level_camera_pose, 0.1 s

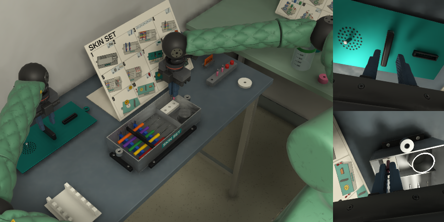R 37 1015 1100, 0 100 0, 74 0 -67, 6. L -397 1035 959, 0 100 0, 68 0 74, 32. Camera 1099, 1 71 70, 100 -1 0
R509754525500600500574500433006 L401759490500600500568500574032

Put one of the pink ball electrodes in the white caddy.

R509757525500600500574500433004
